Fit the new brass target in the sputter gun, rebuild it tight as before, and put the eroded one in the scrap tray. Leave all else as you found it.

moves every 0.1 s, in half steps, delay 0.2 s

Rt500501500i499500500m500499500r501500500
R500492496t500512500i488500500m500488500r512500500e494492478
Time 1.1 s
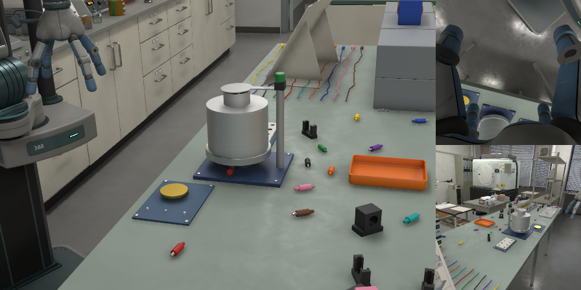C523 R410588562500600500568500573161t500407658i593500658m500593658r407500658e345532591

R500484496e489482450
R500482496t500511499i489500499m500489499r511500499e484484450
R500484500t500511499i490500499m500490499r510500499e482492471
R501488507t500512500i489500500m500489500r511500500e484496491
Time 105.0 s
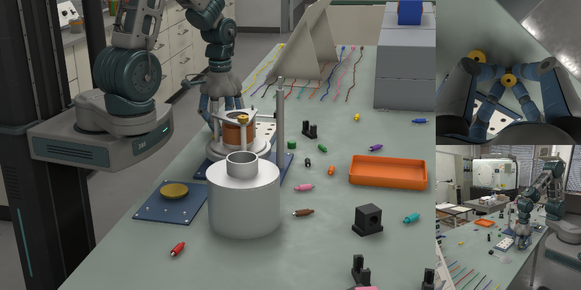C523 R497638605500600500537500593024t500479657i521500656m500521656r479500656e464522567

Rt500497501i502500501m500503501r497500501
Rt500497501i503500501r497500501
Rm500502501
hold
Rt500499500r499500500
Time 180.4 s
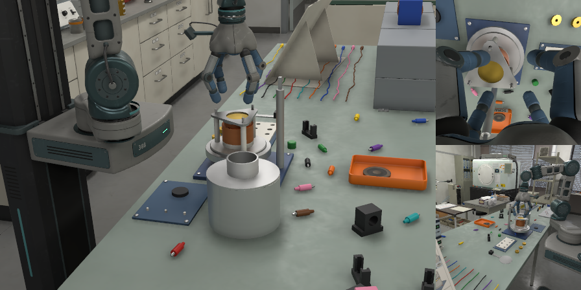C523 R505598560501600500582499557076t500453657i548500658m500548657r452500657e436518543

R471508583500480500500t500512500i488500500m500488500r512500500
R472518577501480502500t500501500i495500500m500495500r504500500
R477528567501482502500t500504499i493500498m500494498r506500498e525496517
R484538549501486502500t500504500i495500500m500496500r505500500
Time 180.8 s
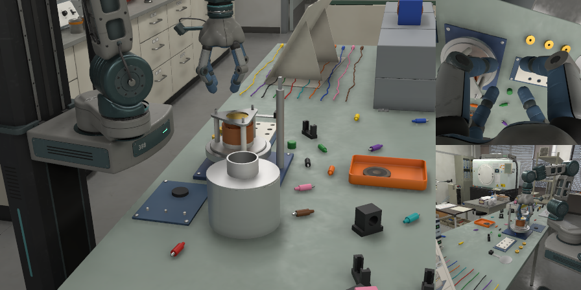C523 R499599578501600499572500569048t500468657i534500658m500534657r466500657e438518542

R486548532501492502500t500504500
R494564522503494500500t500502501m500497501
R495578516t500504499i494500498m500494498r506500498
R496582508502498499500t500501500i499500500m500499500r501500500
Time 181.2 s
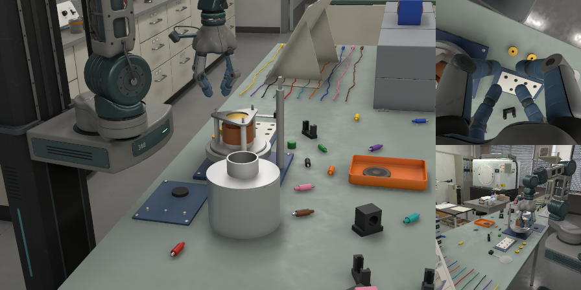C523 R494607590500600499565501576038t500472657i528500657m500529657r472500657e444517546

R500578503r499500500
R500560500i502500501
R499540498
R499520498
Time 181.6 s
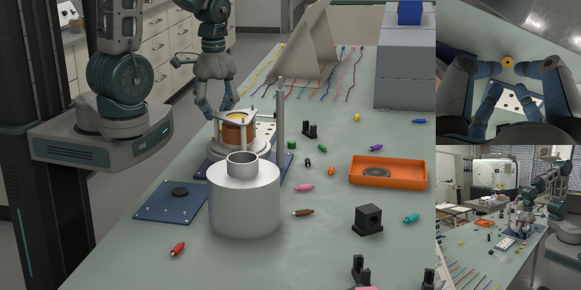C523 R494624592500600500563500577033t500474657i525500657m500526657r475500657e450518552

hold
hold
hold
R500516500
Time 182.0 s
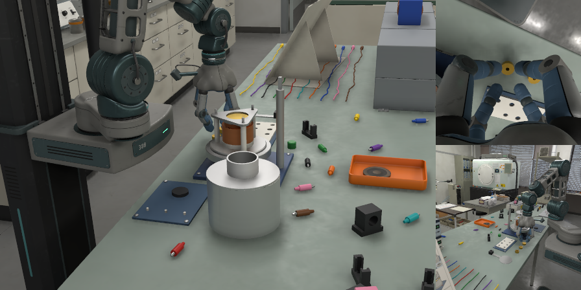C523 R494630592500600500564500577034t500473657i526500657m500527657r473500657e453519554

R499532498
R499536498
R499532498
R499520498
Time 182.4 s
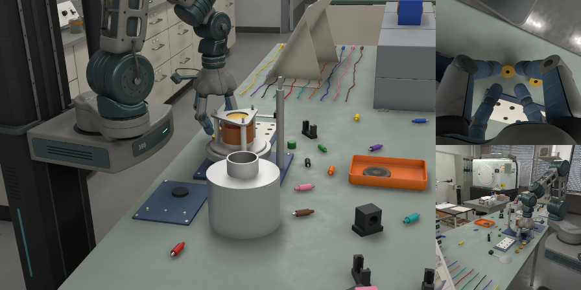C523 R493633592500600500564500577034t500473657i526500657m500527657r473500657e455519556

hold
hold
Rt500506500i494500500m500495500r505500500
Rt500512500i488500500m500489500r511500500
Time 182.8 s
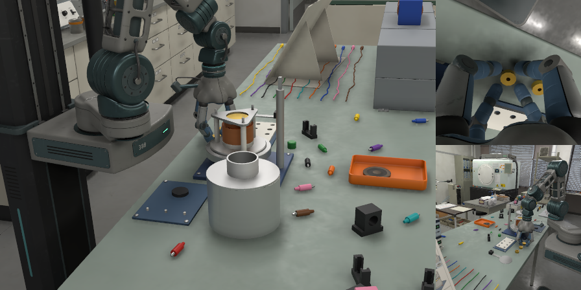C523 R493638592500600500564500577034t500473657i526500657m500527657r473500657e457520558

Rm500489500r511500500
Rt500502499i497500499m500497499r503500499
Rt500505496i490500494m500490494r508500495
Rt500510493i483500489m500482489r516500490
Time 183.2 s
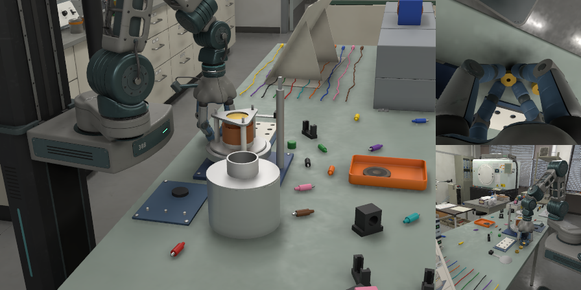C523 R493637591500600500564500577021t500481659i520500659m500521659r480500658e457520558

Rt500508495i487500492m500486492r512500493
Rt500507496i488500493m500488493
Ri488500494m500488494
Rt500507497r511500495
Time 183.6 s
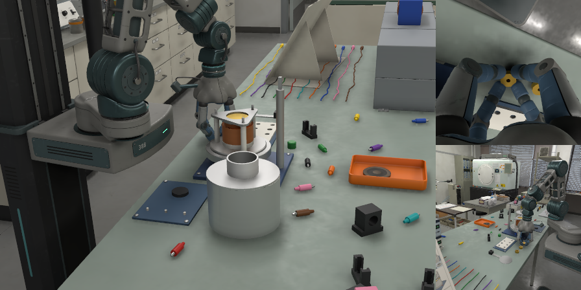C523 R493638591500600500564500577020t500481656i519500656m500520656r480500656e457520558

hold
R500496500
R499478498500498500500
R499454498500496500500
R500428490500486500500
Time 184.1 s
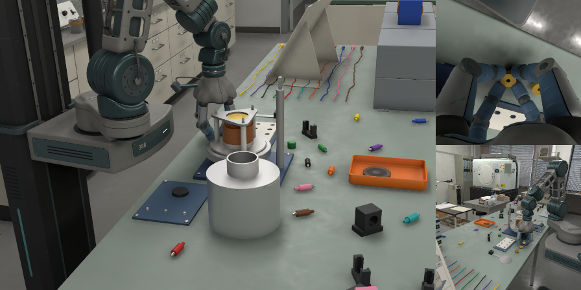C523 R493637591500600500564500577020t500481656i519500656m500520656r480500656e457520558

R501412484498476501500i487500494m500487494r512500494
R502418479498468501500t500509496i485500493m500485493r515500493
R501430474500462500500t500510495i483500491m500483491r517500491
R503430463500446500500t500511495i482500491m500482491
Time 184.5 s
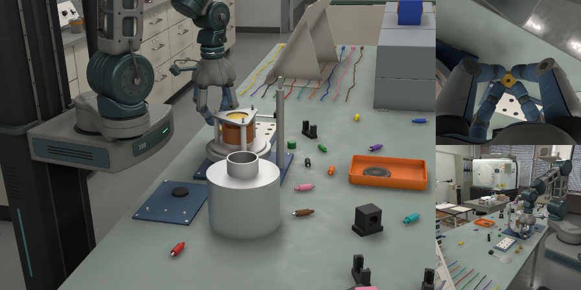C523 R493623590500600500556500583020t500481656i519500656m500520656r480500656e448518550

R503426453498430501500i482500490m500482490r517500491
R503438453498426501500
R501454454498428501500
R503466446498420501500
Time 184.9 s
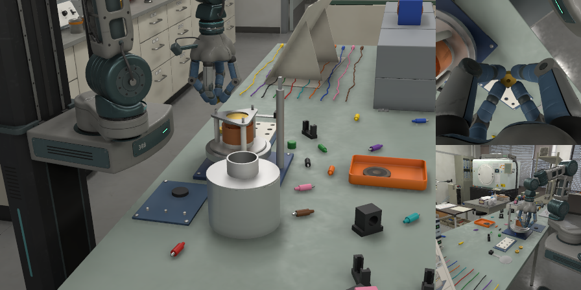C523 R494607582500600500519499598019t500482656i519500656m500520656r481500656e439518542

R503474440500408500500
R504484438500402500500
R503492436499400498500
R503498436499400498500
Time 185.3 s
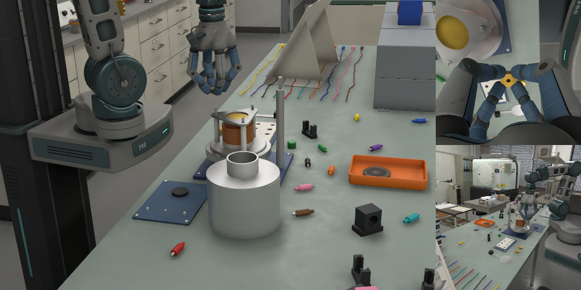C523 R494599571500600501460499592019t500482656i518500656m500519656r481500656e431518539

R502502439497404500500
R502508449497422500500
R503514463500444500500
R501510482500470500500
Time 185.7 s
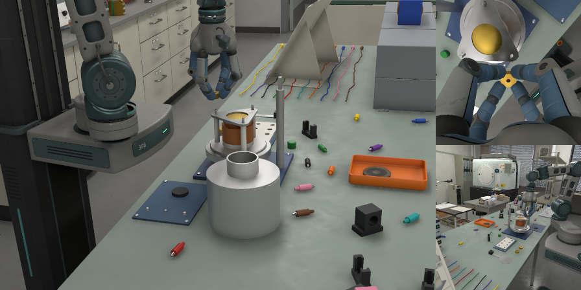C523 R495598557500600500409500542019t500482656i518500656m500519656r481500656e426518540

hold
Rt500508496i485500493m500485493r514500493
R500500500499500498500t500506497i488499494m500488494r511499494
hold
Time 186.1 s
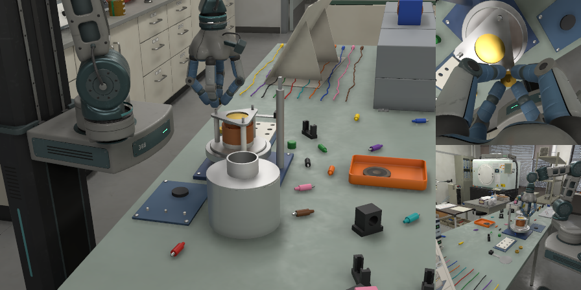C523 R495600552500600500401500516019t500482656i518500656m500519656r481500656e426518540

Rr511499495
hold
R501506502500492500500
R500512503500486500500
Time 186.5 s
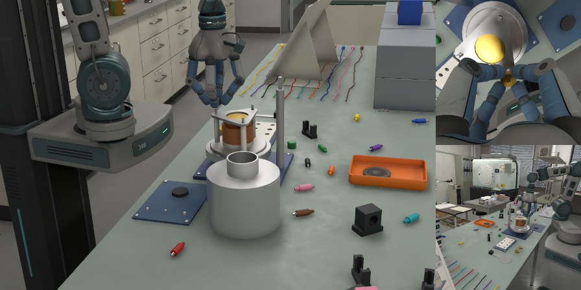C523 R495600552500600500401500516020t500481656i519500656m500520656r480500656e426518540

R500512503
R498512501
R500514500
R500514500
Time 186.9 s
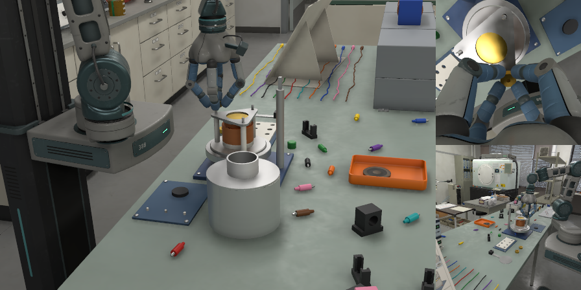C523 R495602552500600500401500510020t500481656i519500656m500520656r480500656e426518540

hold
hold
R503502500t500508497i486499493m500485493r514499493
Rt500509496i484499492m500483492r516499492
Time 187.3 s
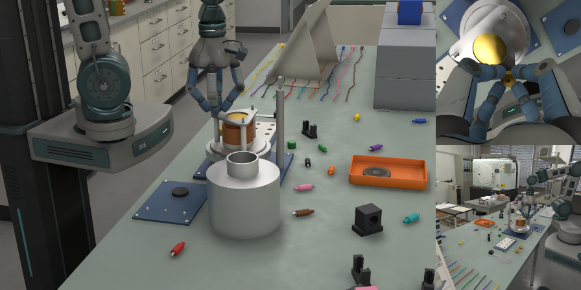C523 R495605552500600500401500510020t500481656i519500656m500520656r480500656e427518540

R503502500500502500500t500510495i482499490m500481490r518499491
R503502500500524500500i482499490r517499491
R503502500500550500500i482499490r517499491
R503502500500582500500i482499491r517499491
R503502500500608500500
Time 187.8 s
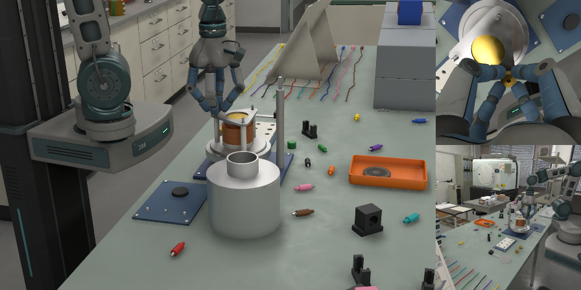C523 R495605552500600500402500522019t500482656i518500656m500520656r481500656e427518541

R503502500500618500500
R503502500500620500500
R503502500499620498500
R503502500499620498500e502496496
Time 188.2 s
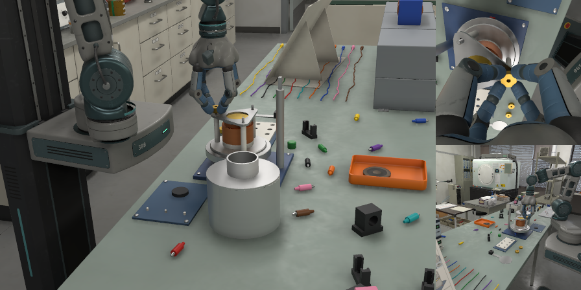C523 R495605552500600500446500584019t500482656i519500656m500520656r481500656e427518541

R503502500500622500500
R503502500502622499500
R504502499500620500500
R504502499500620500500i481499490r516499491
